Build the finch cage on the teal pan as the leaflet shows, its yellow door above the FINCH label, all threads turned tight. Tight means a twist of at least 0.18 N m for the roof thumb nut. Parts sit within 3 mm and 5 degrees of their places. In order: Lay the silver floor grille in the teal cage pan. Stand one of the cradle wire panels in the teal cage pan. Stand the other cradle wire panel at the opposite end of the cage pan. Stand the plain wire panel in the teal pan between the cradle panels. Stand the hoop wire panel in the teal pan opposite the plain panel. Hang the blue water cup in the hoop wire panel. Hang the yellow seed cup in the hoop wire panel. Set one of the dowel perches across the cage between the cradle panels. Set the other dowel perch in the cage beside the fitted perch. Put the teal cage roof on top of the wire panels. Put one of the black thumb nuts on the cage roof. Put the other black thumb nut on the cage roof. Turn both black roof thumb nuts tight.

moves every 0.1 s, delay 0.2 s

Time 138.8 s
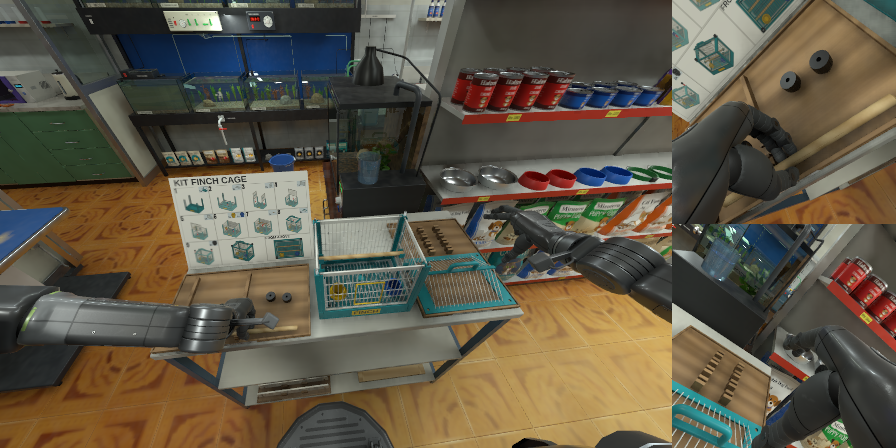C544 R604606349495588547490453588096t515488623i524606624m506607625r490540566l479539560e635565232 L442650309494599485512486402010t515466625i524441626m506441626r490459566l478461559e377564279 E495543

Lt501493498i499501499m500502499r500500499
Lt501488496i499503499m500503498r500500497l501500498
R498500500t500508502i500497501m500497500 L499498500t501487496i499505499m500505498
R493505500t500513502i500492502m500491500 L499491500t501489496i499506498r500500497l501499497
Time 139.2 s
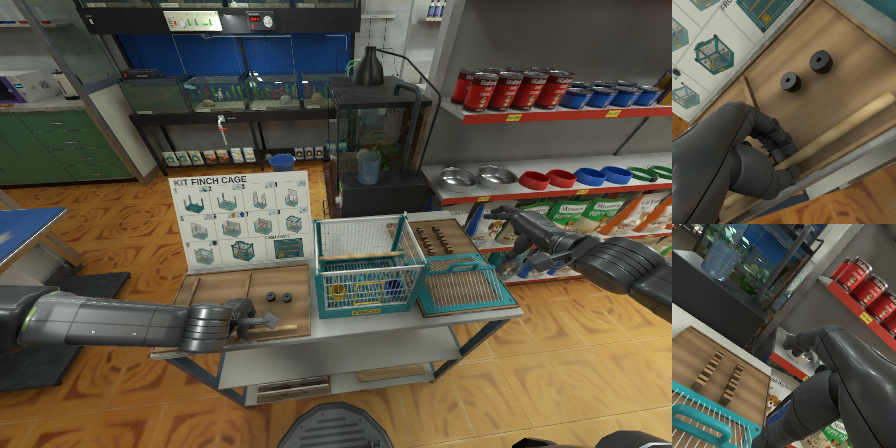C544 R604606349495588547490453588096t515488623i524606624m506607625r490540566l479539560e635565232 L442650309494599485512486402009t515464624i524441625m506441626r490459565l479461559e377564279 E495543

R487512499t500516501i500489501m500488500e501496506 L500481501i499507497m499507497r500500497
R481521498t500512500i500488500m500488500e501495511 L500472501i499507498l501500497
R478528498t500509500i500491500m500488500e501496515 L500465503501500500500i499506498r500500497l500500498
R482530499t500511500i500490500m500488500e500497518 L501458506502500499500
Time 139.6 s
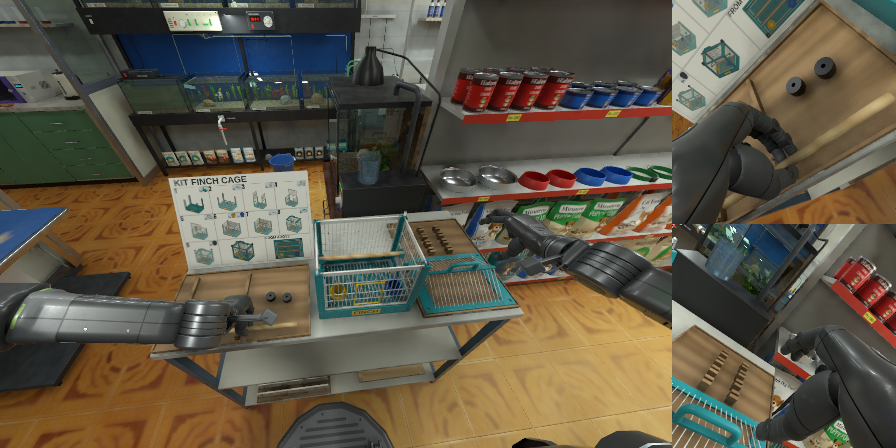C544 R600611349495588547490453588075t515504625i524594626m506595625r490540566l479539560e635564235 L442643309494599485512486402008t515464624i524442625m506442625r490459561l479460556e376561278 E495543

R488530499t500514500i500489500m500488500e500493520 L502453510502500498500t501488496m500505497r499500497l500500498
R494525500i500490500m500488500e500490518 L503450513502501498500
R497519500t500509500i500490500m500488500 L503449514502501498500m500505498r500499497l500499498
R499509500t500508500i500488500m500489500 L503448512503501498500
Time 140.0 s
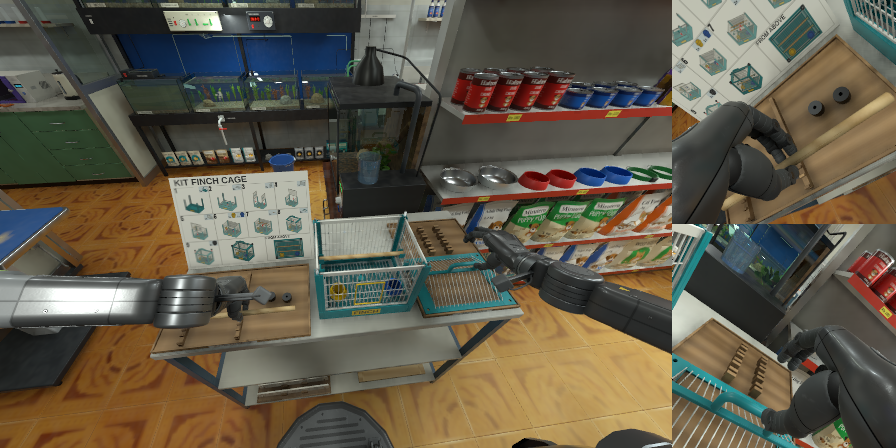C544 R594625348495588547490453588045t515519625i524580626m506578626r490540566l479539560e635561242 L443622314496599489511489401007t515464624i523442625m506442625r490460558l479461553e374551275 E495543

Rt500502500i500494500m500495500 L504449509503501498500e500474493
Rt500503500i500493500m500496500 L507449505503501498500t501489497r499499499l500499499
Rt500503499i500497499m500497499r500500499 L513452503502501498500
Rt500502500m500498500r500500499 L526463503501501498500
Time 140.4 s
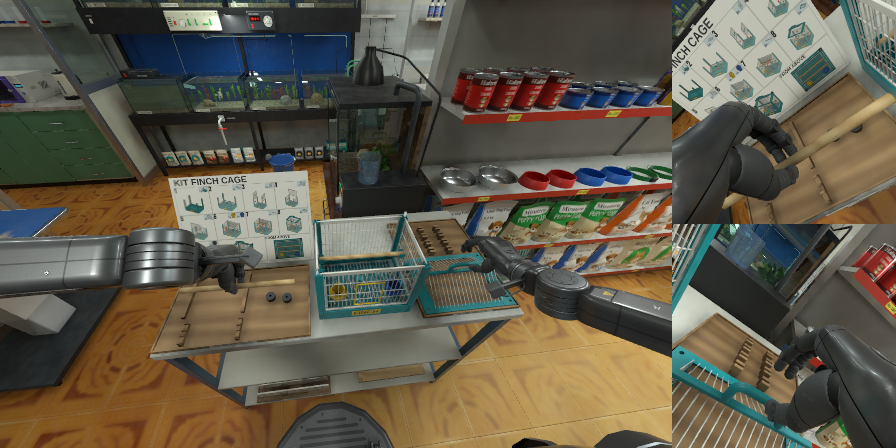C544 R594626348495588547490453588031t515523625i524570626m506569626r490540566l479539560e635560244 L446600318499600494509494401008t515464624i523442625m506442625r490458556l478459551e373540272 E495543

Rt500501500i500499500r499500500 L538475507501501499500
Rr500500501 L546489512e539480541
L549497515e545485542
L550501516e548490540
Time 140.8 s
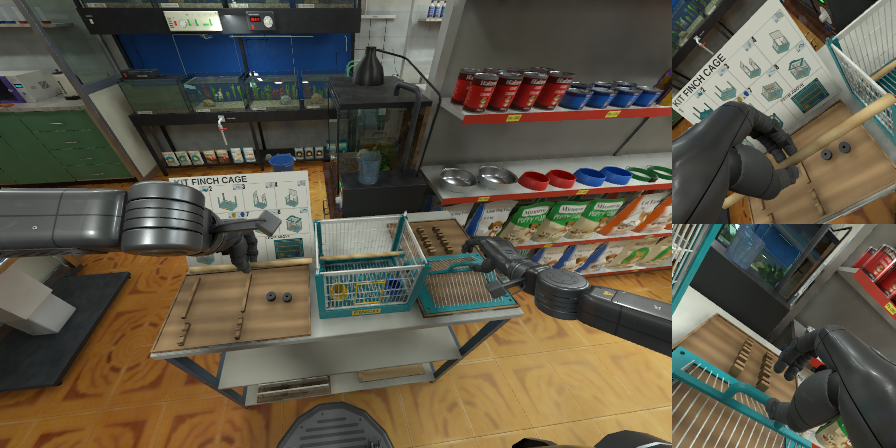C544 R594626348495588547490453588028t515525625i524568626m506568625r490540566l479539560e635560244 L463591321500600495508495400008t515464624i523442625m506442625r490458556l478459551e384532283 E495543

L548502516e548495535
L549501516e549497531
L548502516e549499526
L549501516501500499500e550500522
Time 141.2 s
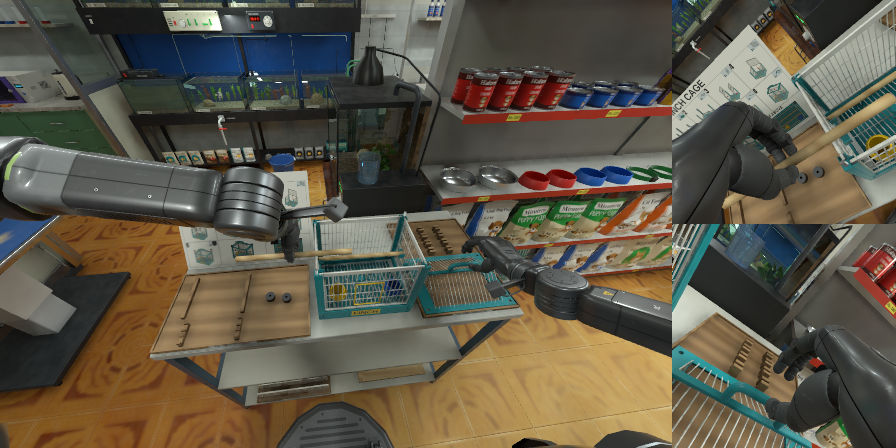C544 R594626348495588546490453588028t515525625i524568626m506568626r490540567l479539560e635560244 L484592328500600494508494401008t515464624i523442625m506442625r490458556l478459551e405529298 E495543

L548501516e549501518
L549501516
L547501515
L540503513
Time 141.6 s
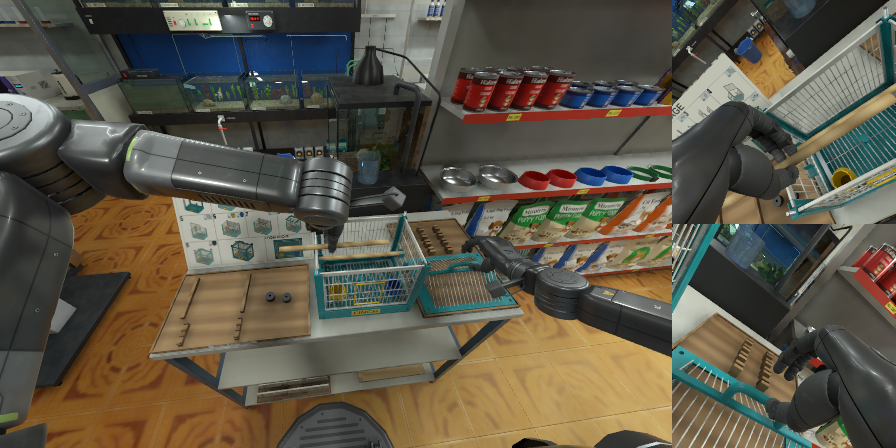C544 R594626348495588546490453588028t515525625i524568626m506568626r490540567l479539560e635560244 L502593334500600494508495400008t515464624i523442625m506442625r490458556l478459551e426529306 E495543

L531506510
L517510506
L506511502
L500507500
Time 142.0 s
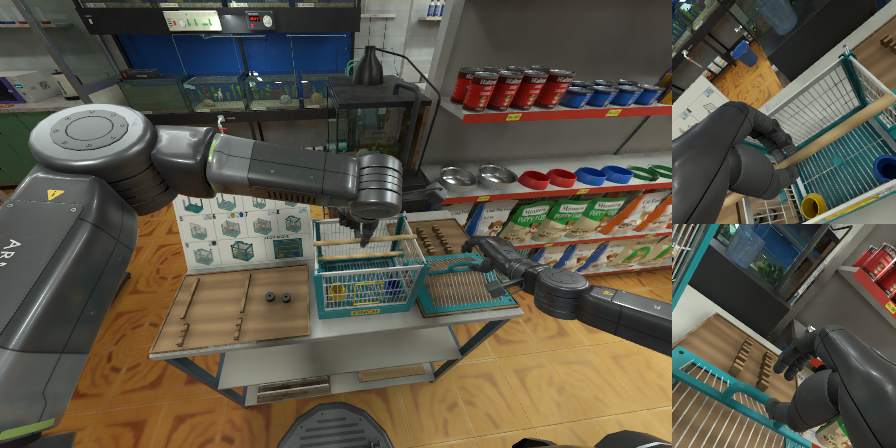C544 R594626348495588546490453588028t515525625i524568626m506568626r490540567l479539560e634560244 L516596338500600495508495400008t515464624i523442625m506442625r490458556l478459551e439533308 E495543

L499502499
hold
hold
hold
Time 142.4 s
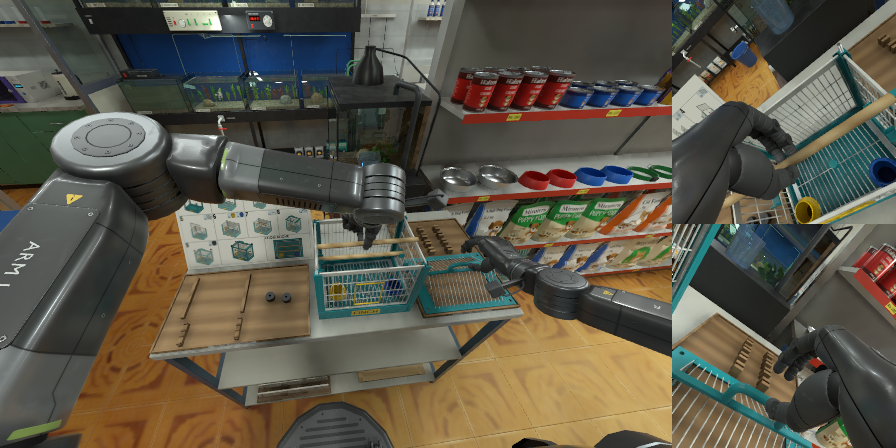C544 R594626348495588546490453588028t515525625i524568626m506568626r490540567l479539560e635560244 L517598338500600495508495400008t515464624i523442625m506442625r490458556l478459551e440534309 E495543

hold
L498498499
L498498498
Lt500489496r500499499e503496499
L499499499
hold
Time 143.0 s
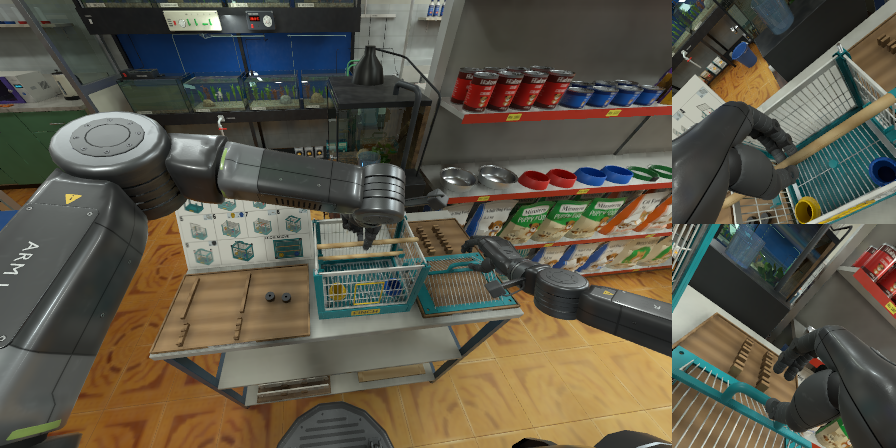C544 R594626348495588546490453588028t515525625i524568626m506568626r490540567l479539560e635560244 L516598338500600495508495400008t515464624i523442625m506442625r490458556l478459551e440533309 E495543

hold
L498506499
L498513499
L499521499
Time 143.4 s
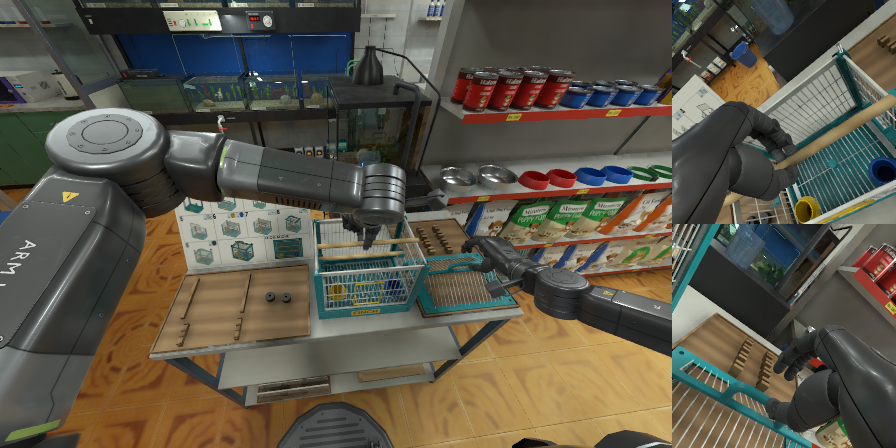C544 R594626348495588547490453588028t515525625i524568626m506568626r490540567l479539560e635560244 L516599338500600495508495400008t514464624i523442625m506442625r490457556l478459551e440533309 E495543

L499526499
L499529499
L499530499e506515503
L499529499
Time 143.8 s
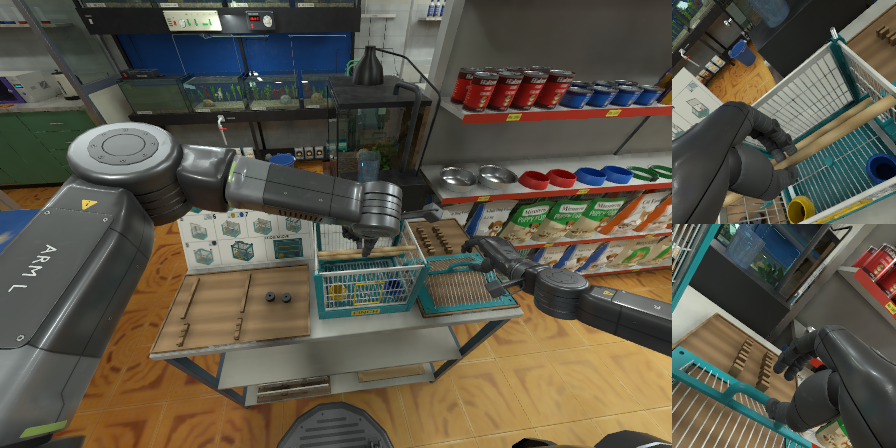C544 R594626348495588546490453588028t515525625i524568626m506568625r490540567l479539560e635560244 L516608338500600495508495400008t514464624i523442625m506442625r490457556l478459551e441540310 E495543

L499526499
L499519499
R499499499 L499514499e501516502
R499505499 L499511499e500516502
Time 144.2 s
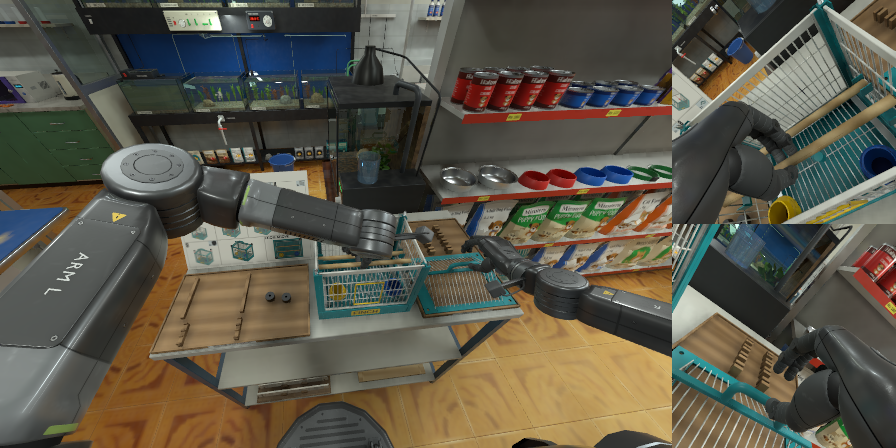C544 R594626348495588546490453588028t515525625i524568626m506568626r490540567l479539560e635560244 L516620338500600495508495400008t514464624i523442625m506442625r490457556l478459551e442546311 E495543

R499512500500501500500 L498509500
R499516499e499497509 L498505500e500510501
R498513499e498493515
R498508499
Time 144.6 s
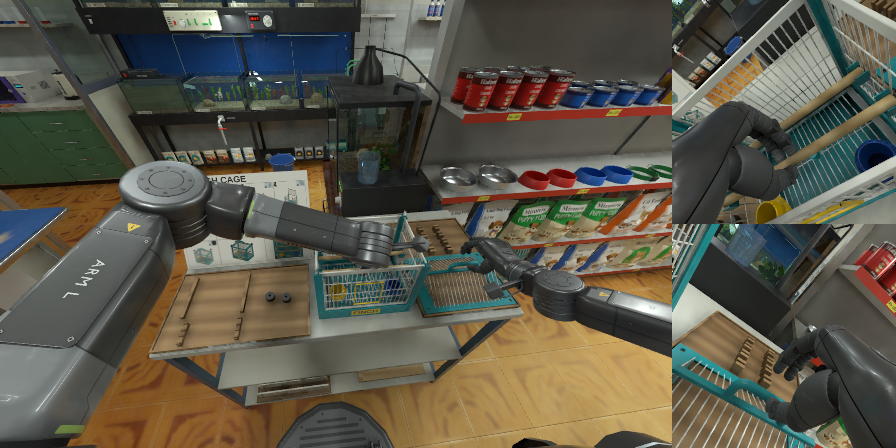C544 R594630348495588546491453588028t515525625i524568626m506568625r490540567l479539560e634558248 L516624338500600495508495400008t514464624i523442625m506442625r490457556l478459551e442550311 E495543

hold
R499500499500500500500
Rt500504500i500496500m500497500 Lt501492498i500504499m500505498
Rt500506500i500494500m500495500 Lt500497499i500501499m500502499
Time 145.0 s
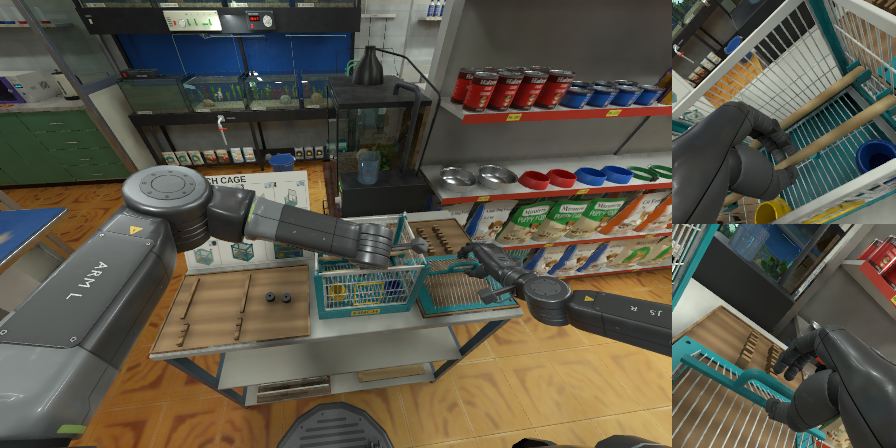C544 R593633348495588546491453588028t515525625i524568626m506568625r490540567l479539560e634557251 L516625338500600495508495400008t514464624i523442625m506442625r490457556l478459551e442551311 E495543

R499498499i500494500m500495500 Lt500501500i500499500m500499500
Rt500505500i500494500m500495500 Lt500501500i500498500m500498500
Rt500505500i500494500m500495500 Lt500501500i500498500m500498500
Rt500505500i500494500m500495500 Lt500502500i500497500m500497500
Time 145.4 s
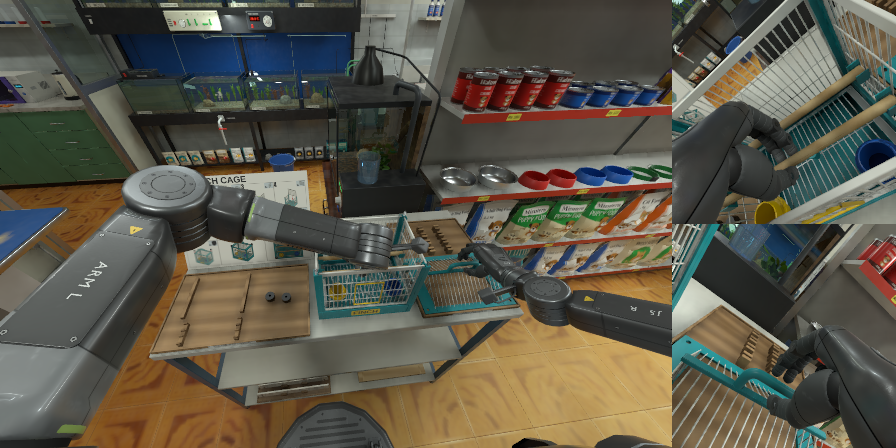C544 R593633348495588546491453588017t515530625i524562626m506563626r490540567l479539560e634557251 L516625338500600495508495400010t514466624i524441625m506441625r490457556l478459551e442551311 E495543

Rt500505500i500493500m500494500 Lt500504500i500496500m500496500
Rt500500499i500498500m500494500 Lr500501502l500501502
Rt500503499i499496499m500499499 Lr500501503l500501503
Rt501509498i499495498m500498498r500500499l500500499 Lt501501500r500502507l501503504
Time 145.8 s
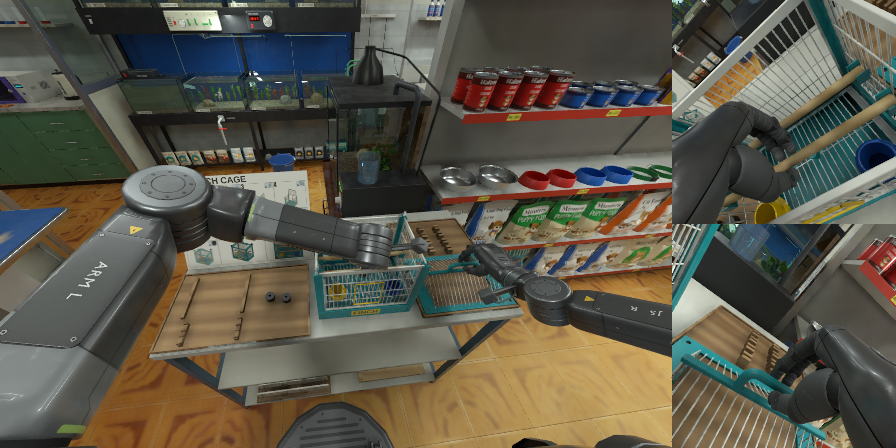C544 R593633348495588547491453588009t515533625i524557627m506558626r490540567l479539560e634557251 L516625338500600495508495400017t514469624i524437625m506437625r490457556l478459551e442551312 E495543

Rt501514496i499494497m500497497r500500497l500500497 Lr500500505l501501505
Rt501515495i499493497m500495497 Lr500501503
Rm500495498r500500497 Lr500500502l500499503
Rt501513496i498492497r500500497l501501498 Lr500500502l500500502
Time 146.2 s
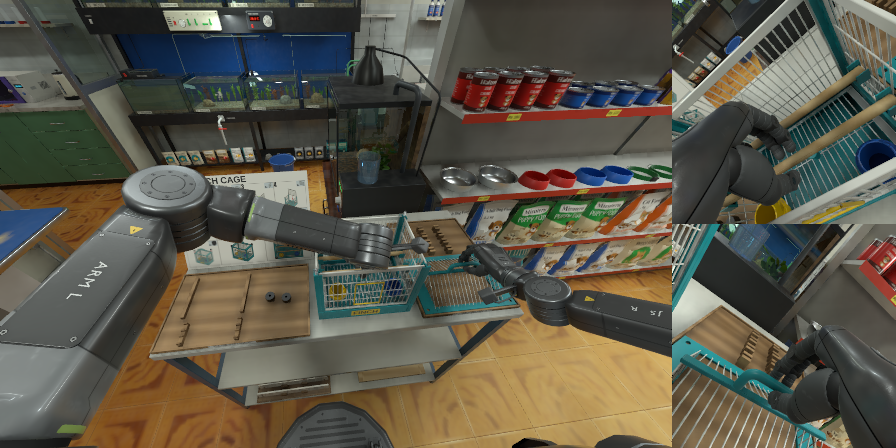C544 R593633348495588546491453588007t515534625i524557626m506557625r490540565l479539558e634557251 L516625338500600495508495400019t515470624i524436625m506436625r490459562l479461556e442551311 E495543

Rr500500497l501501498 Lr500500502
Lr500500502
Rr500500497l500500498 Ll501500501
hold
Lr500500501
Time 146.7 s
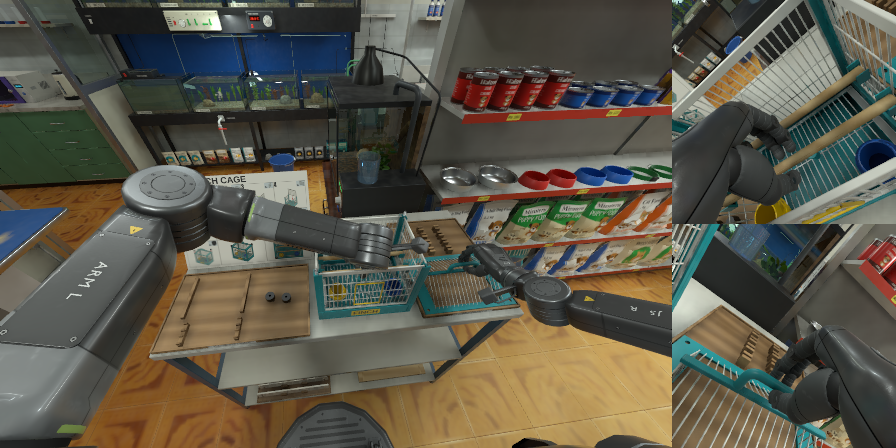C544 R593633348495588546491453588007t515535625i524557626m506557625r490540561l479540555e634557251 L516625338500600495508495400019t515470624i524436625m506436625r490459565l478461559e442551311 E495543

R500498499r500501498l500501498
hold
hold
Rr499501499l500501499
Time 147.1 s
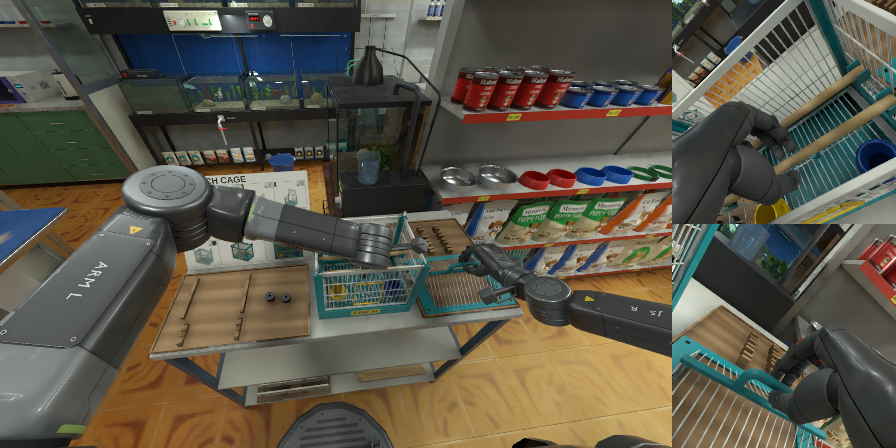C544 R594633348495588546491453588007t515534625i524557626m506557625r490541557l478542552e634557250 L516625338500600495508495400019t515470624i524436625m506436625r490459566l479461560e442551311 E495543

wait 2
R499488499r500501499 L499489499
R499477499 L499477499
R498466498e502503478 L499464499e499492498
R498460498e502499479 L499455499e498476497
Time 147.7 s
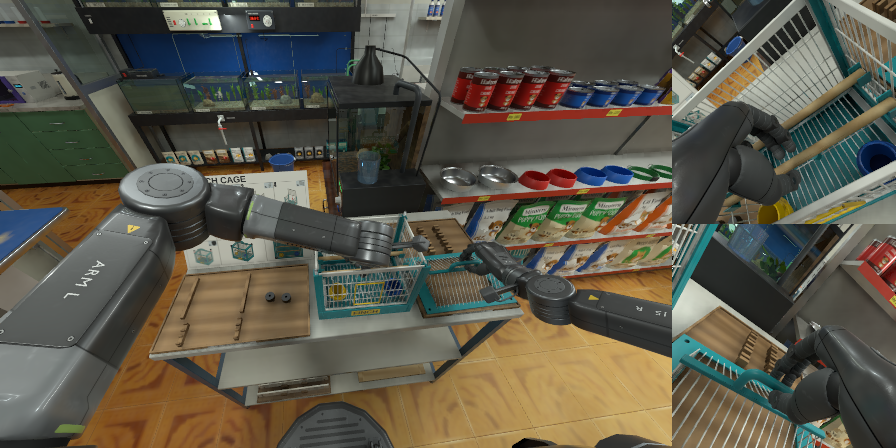C544 R594629348495588546491453588007t515534625i524556626m506557625r490542556l478542551e635559246 L516620338501600495508495400019t515470624i524436625m506436625r490459566l479461560e441549311 E495543

R497452499e501496481 L499448499e498467495
R496448499500501500500 L496447498t500503500i500497500m500497500e495468494
R495442499 L484453497502504499500t500507500i500493500m500493500e480475493
R494441499 L470464497504508499500t500507500m500493500e463480491
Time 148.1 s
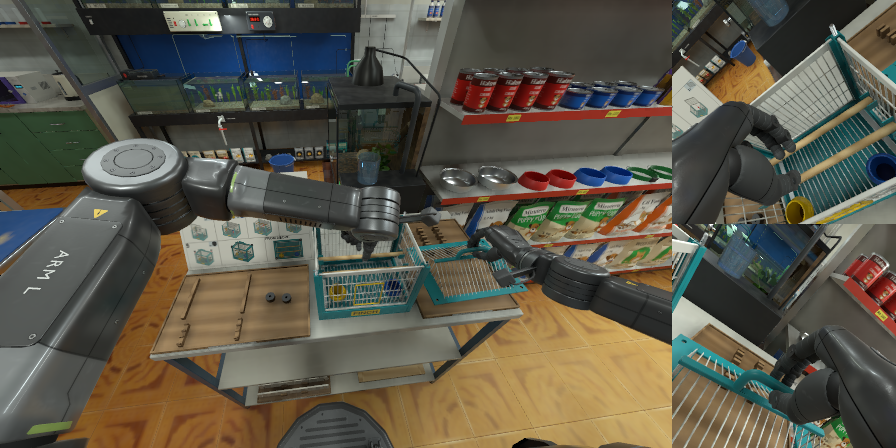C544 R593610348495588546492453588007t515534625i524556626m506557625r490542556l478542551e635558238 L516600338500600495508495400020t515471624i524436625m506435625r490459566l479461560e438538310 E495543

R494442499 L455481496506511499500e448490488
R492442499 L446495495508513499500e438500484
R489445499 L443502494508514498500e434507478
R482450498 L443504494508515498500e431510470
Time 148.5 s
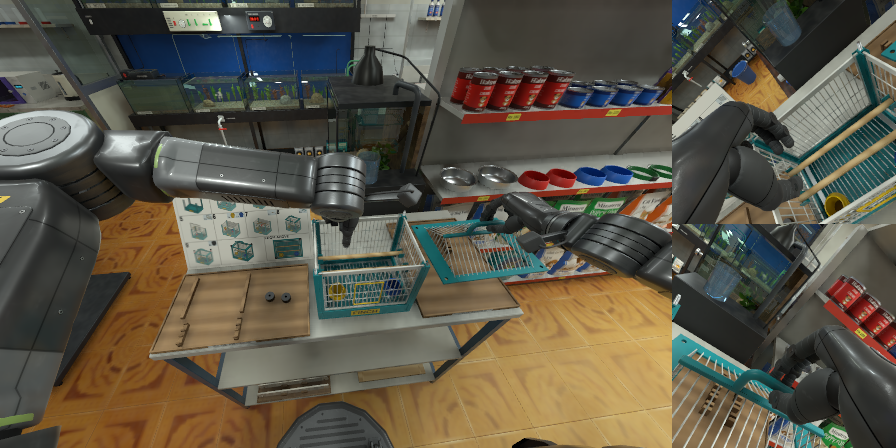C544 R591583348496588547492453588007t515534625i524556626m506557625r490542556l478542551e635557236 L496591337502600505490506401034t515477624i524429625m506429625r490459566l479461560e417533305 E495543

R469466497 L444503493508515499500
R455482497500501500500 L444504493508514499500
R446493497 L445510494506513499500
R443497498 L447519496504512500500e451520449
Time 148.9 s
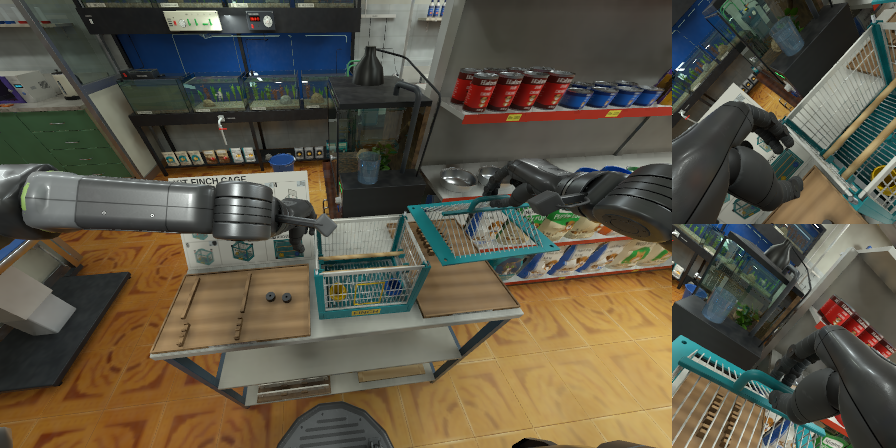C544 R579571347496588547492453588007t515534625i524556626m506557625r490542556l478542551e635555245 L476592335506599515472516405034t515478624i524429625m506429625r490459566l479461560e388539290 E495543

R444499501 L457530497500509501500e468517461
R444500503 L468541498497506502500
R444500502 L479549500494503503500
R444500500t503513496i499494498r500501499e468487560 L485553501492501504500
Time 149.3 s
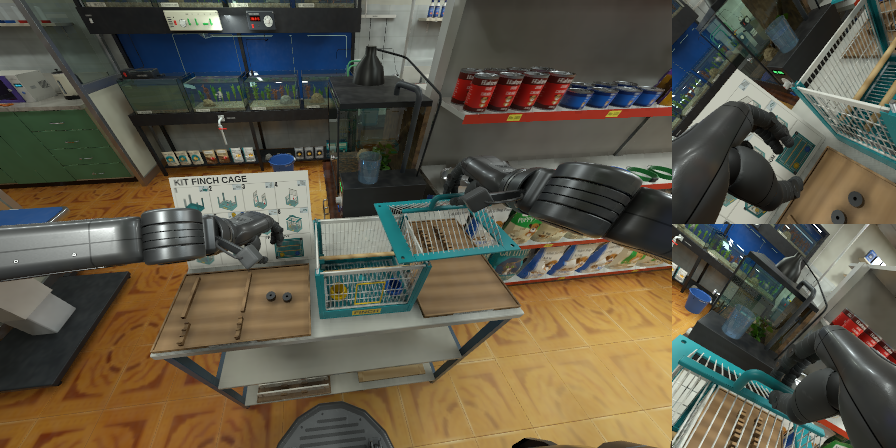C544 R556571347496588547493453588007t515534625i524556626m506557625r490542556l478542551e631550268 L459604334507599515459517410034t515478624i524429625m506429625r490459566l479461560e373547273 E495543

R445500496e461486557 L488554501491500504500
R446500492e459486552 L489553500492500504500
R452501490 L492548499494500503500
R460503490 L495541499497500502500
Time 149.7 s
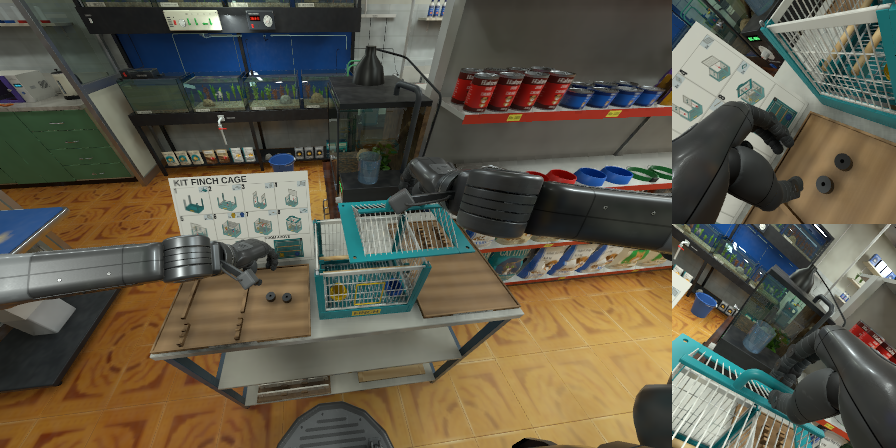C544 R532572346496588547493453588007t516534625i524557626m506557625r490543556l478542551e615545292 L453628333502600503457504410034t515478624i524429625m506429625r490459566l479461560e375555275 E495543

R472505492 L498531498
R482507495 L500521499
R492505498 L501510499500500500500
hold
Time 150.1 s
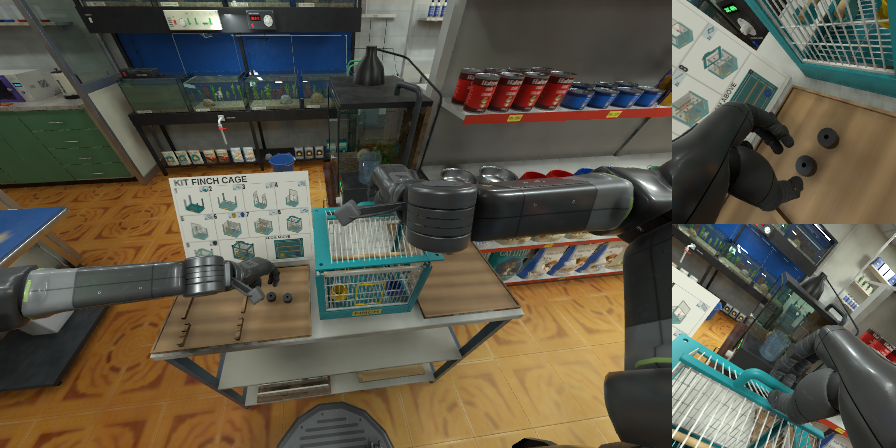C544 R519574343496588547493453588007t516534625i524557626m506557625r490543556l478542551e603544303 L451643333500600500457500410034t515478624i524429625m506429625r490459566l479461560e377562277 E495543

hold
hold
hold
hold
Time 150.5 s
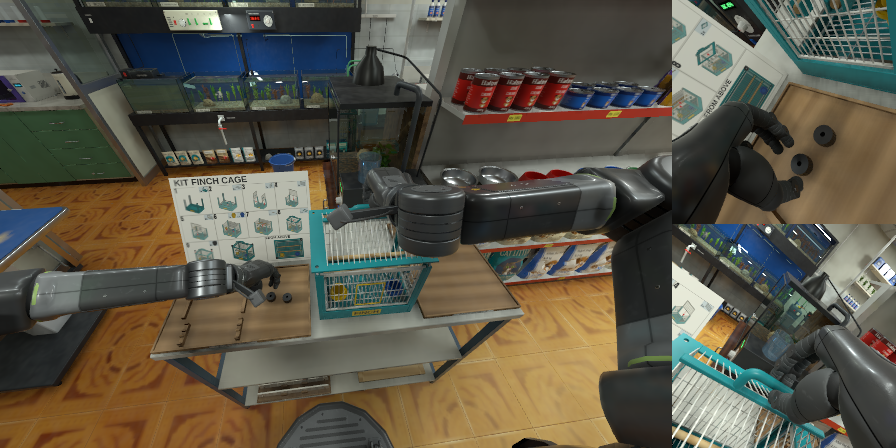C544 R518575344496588547493453588007t516534625i524557626m506557625r490543556l478542551e602545304 L451644333500600500457500410034t515478624i524429625m506429625r490459566l479461560e377563277 E495543

R501499499 L501498500
hold
hold
hold
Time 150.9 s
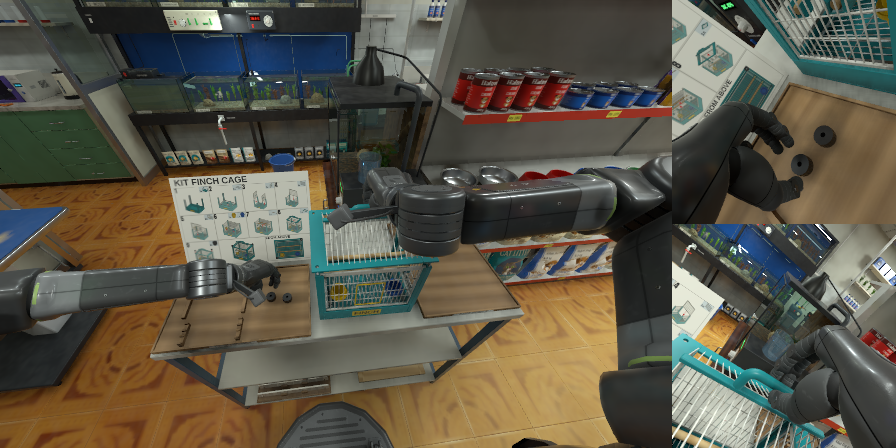C544 R519575344496588547493453588007t516534625i524557626m506557625r490543556l478542551e602545304 L452643333500600500457500410034t515478624i524429625m506429625r490459566l479461560e377563278 E495543

R501501499500501499500
R501504499499502498500
R500506499499502498500
R500506499
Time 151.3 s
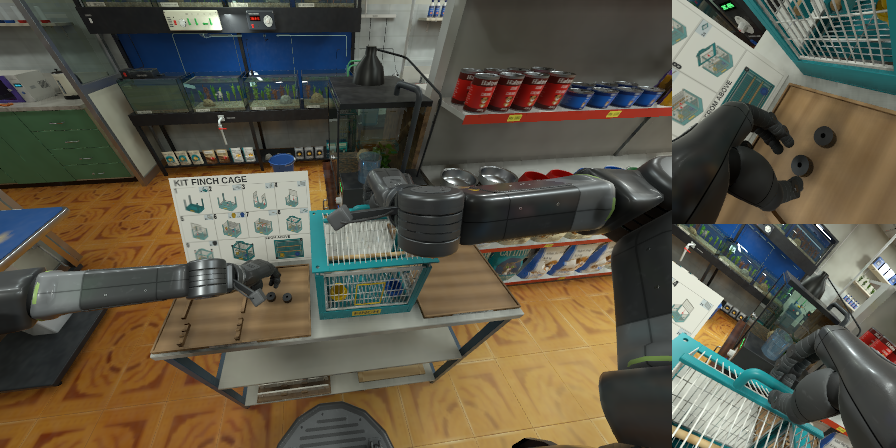C544 R519576344498589546493454589007t516534625i524557626m506557625r490543556l478542551e601545305 L452643333500600500457500410034t515478624i524429625m506429625r490459566l479461560e377563278 E495543

R500506499
R501506498 L501500499
R501506498e500501500 L501506499e503503503
R501505499e500501500 L501513499e503507503
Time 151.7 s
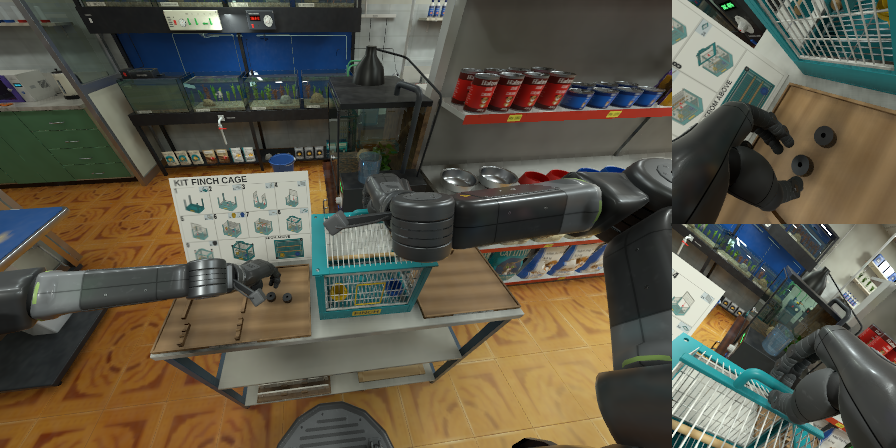C544 R519580344499589546494454589007t516534625i524557626m506557625r490543556l478542551e600547305 L452644333500600500457500410034t515478624i524429625m506429625r490459566l479461560e377563278 E495543

R500503499e500501500 L501516498e503507503
L501514499500499500500e503507503
L500507499e502506501
L500502499
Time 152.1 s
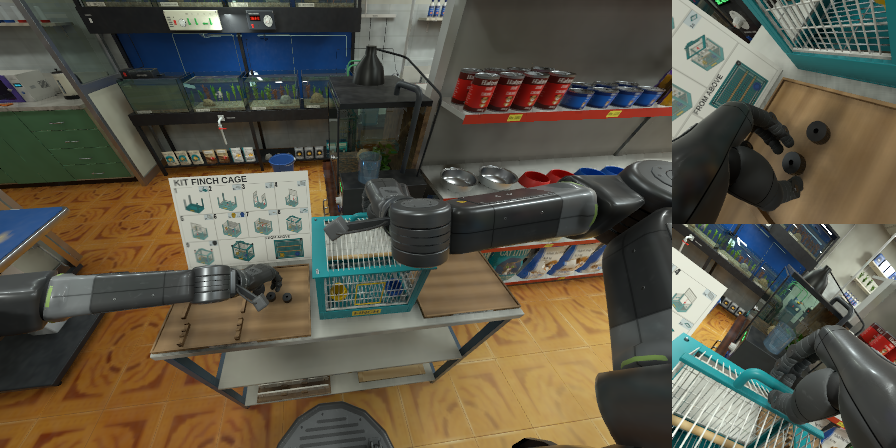C544 R519581344499589546494454589007t516534625i524557626m506557625r490543556l478542551e600547305 L452649333500600500458500409034t515478624i524429625m506429625r490459566l479461560e378566279 E495543

hold
Rt501510497i499495499m500496498 Lt500497500i500502500m500503500
Rt500503499i500498499m500499499 Lt500495500i500504500m500505500
Rt500499500i500501500m500501500 Lt500495500m500505500
Rt500499500m500501500 Lt500496500i500504500m500505500
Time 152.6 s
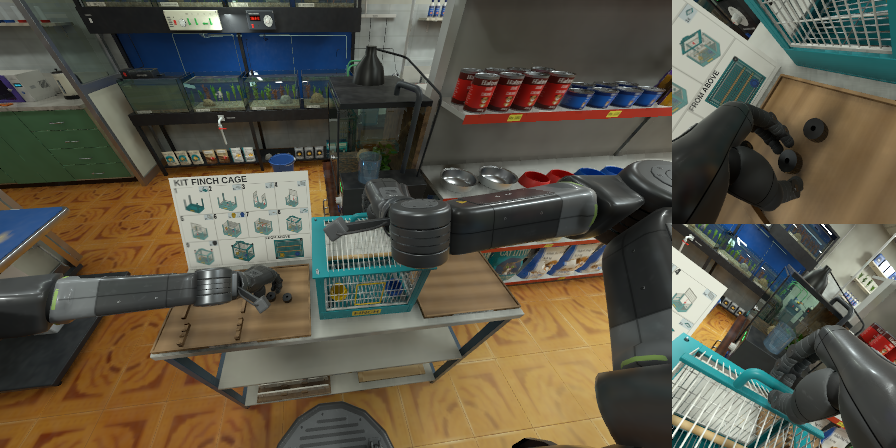C544 R519581344499589546494454589008t516534625i525557626m507557625r490543556l478542551e600547306 L452650333500600500458500409031t515476624i524430625m506430625r490459566l479461560e378567279 E495543

Rt500498500i500502500m500502500 Lt500496500i500504500m500505500
Rt500498500i500503500m500503500 Lt500496500i500504500m500505500
Rt500495500i500507500m500506500r500499501l500499501 Lt500501500i500504500m500503500
Rt500493500i499510500m500509500r500499502l500500503 Lt500499500i499500500
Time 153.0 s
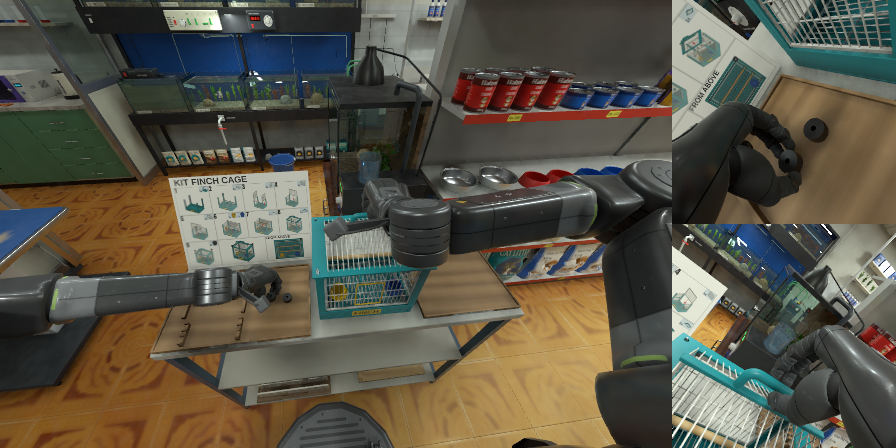C544 R519581344499589546494454589012t515532625i525559626m507559625r490543556l478542551e600547306 L452650333500600500458500409021t515472624i524435625m506436626r490459566l479461560e378566279 E495543

Rr500498506l500499504 Lt500494498i499501499m500503498r500500499l500500499
Ri499504500r500499504l501498506 Lt501488497i499502499m500504498r500500497l500500497
Rt500499500 Lt501487497i500504499m500505498
Rr500498503l500499502 Li500505499m500506498r500500497
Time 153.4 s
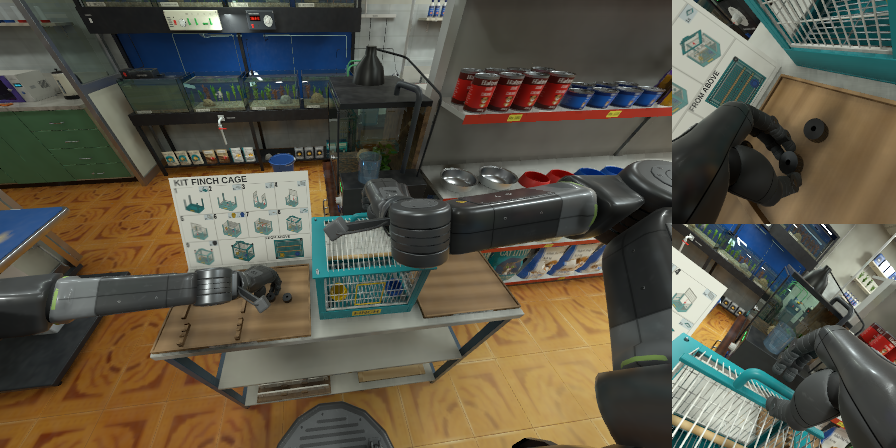C544 R519581344499589546494454589028t515525625i524569626m507568625r490541560l478541555e600547306 L452650333500600500458500409019t515471624i523436625m506437625r490459565l479461559e378566279 E495543

Rr500498503l500500502 Lr500500497l501499498
Rr500499503 Lt500490497l501499498
Rr500500502 Lr500500497l501499498
Rl501499501 Ll500500498
